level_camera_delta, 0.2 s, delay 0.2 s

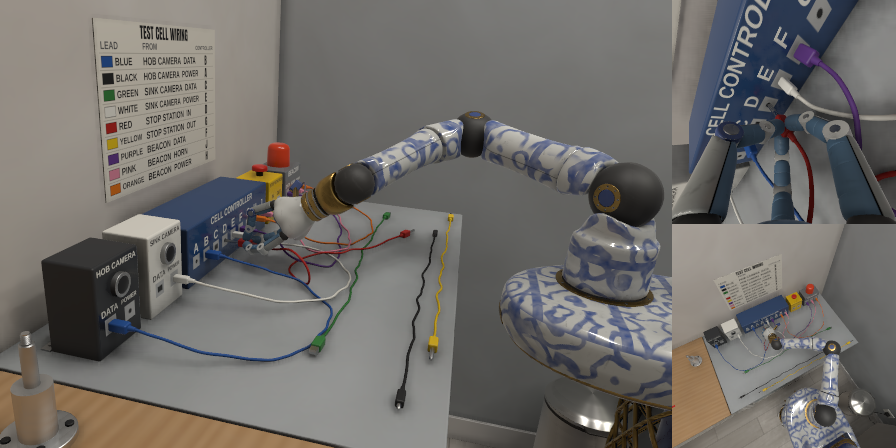R -149 381 1004, -79 57 21, 56 82 -14, 6, tips 0 -8 141, 12 3 143, -12 4 143. Base. Camera 433, 2 32 95, 100 -7 0

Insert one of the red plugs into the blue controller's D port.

R494500501500500500511t500509495i464490470m535490471 B500500500
